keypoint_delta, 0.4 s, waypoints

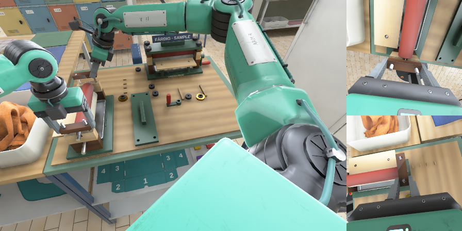R -309 371 567, -50 86 -11, -22 -1 98, 23. L -287 388 315, 0 100 0, 97 0 22, 84. Base. Head -44 47. Camera 533, 0 74 68, 100 0 0

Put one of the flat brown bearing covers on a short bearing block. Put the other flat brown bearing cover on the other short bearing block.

R499500500496500522506500478 L500497501490500497510500501 B500500500
